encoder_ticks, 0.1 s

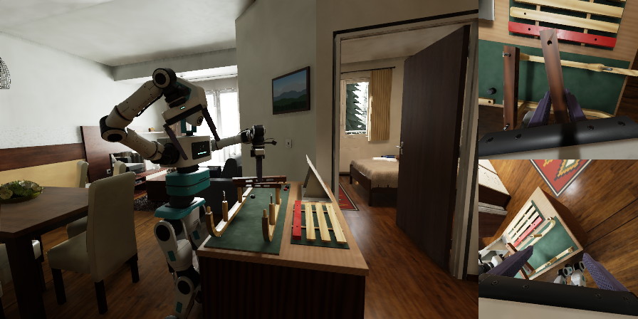R joints -5 115 33 79 -49 101 -129, 407 -436 445, 26 32 -91, -60 -69 -42, 128. L joints 101 6 -87 69 -81 97 -93, 498 -7 230, -1 0 -100, 38 -93 -1, 34. Torso joints 386. Base. Camera 825 -1131 504, -36 92 -14, 93 36 -5
1988,3355,2423,2952,1486,3198,580,128,3195,2113,1053,2837,1131,3157,984,34,386,0,0,2048

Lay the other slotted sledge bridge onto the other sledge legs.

1989,3355,2423,2951,1486,3199,578,128,3196,2113,1053,2839,1130,3157,986,24,386,0,0,1979
